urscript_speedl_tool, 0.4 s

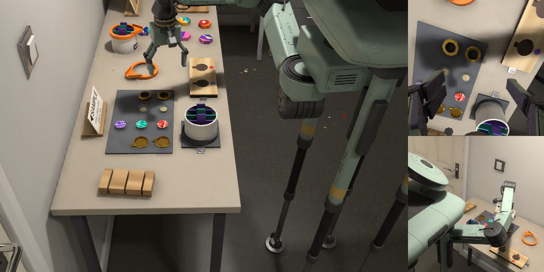R -99 742 1106, 0 100 -1, 94 0 33, 98. Base. Camera 886, 2 69 73, 100 -2 0

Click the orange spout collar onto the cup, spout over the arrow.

speedl(in_tool([0.222, -0.073, 0.005, 0.00, -0.01, 1.49]), a=5)
rq_move(1)
set_base([0.000, 0.000, 0.000])
